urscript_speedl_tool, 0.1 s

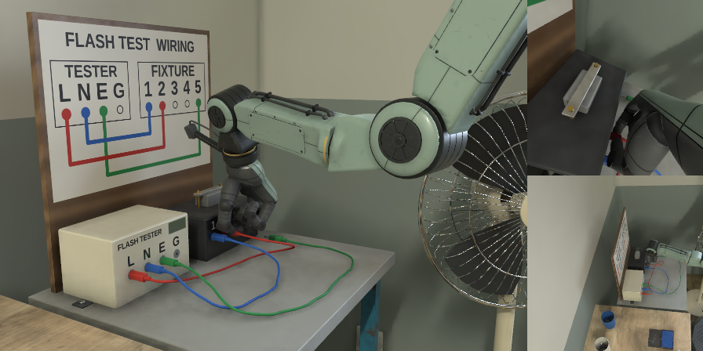R -62 317 967, -31 94 -15, 62 32 72, 0, tips 19 44 128, 24 68 131, 8 54 76, -14 52 67. Base. Camera 1234, 0 20 98, 100 0 0

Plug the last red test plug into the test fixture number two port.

speedl(in_tool([-0.029, 0.011, -0.006, 0.06, 0.00, -0.26]), a=5)
rq_move(255)
set_thumb([0.000, 0.000, 0.000])
set_index([0.000, 0.000, 0.000])
set_middle([0.000, 0.000, 0.000])
set_ring([0.000, 0.000, 0.000])
set_base([0.000, 0.000, 0.00])
